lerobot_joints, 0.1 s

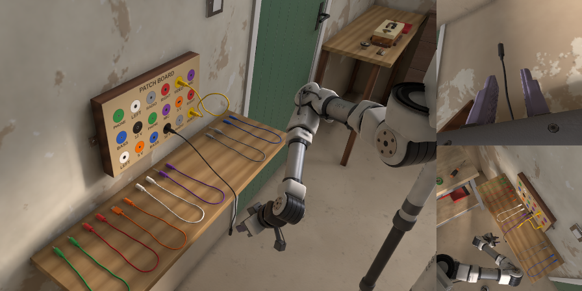R joints 54 78 -136 139 -164 93 127, 565 14 752, 53 -25 -81, 43 90 0, 29. Torso joints 688. Base. Camera 417 737 1608, 26 -75 -61, -93 -36 5
{"j1.pos": 53.8, "j2.pos": 78.1, "j3.pos": -136.3, "j4.pos": 138.7, "j5.pos": -164.4, "j6.pos": 92.9, "j7.pos": 127.2, "grip.pos": 26, "t1.pos": 687.5, "forward.pos": 0.0, "left.pos": 0.0, "turn_left.pos": 0.0}

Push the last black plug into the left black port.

{"j1.pos": 48.7, "j2.pos": 75.4, "j3.pos": -137.6, "j4.pos": 134.5, "j5.pos": -162.5, "j6.pos": 99.2, "j7.pos": 138.1, "grip.pos": 26, "t1.pos": 687.8, "forward.pos": 0.0, "left.pos": 0.0, "turn_left.pos": 0.0}
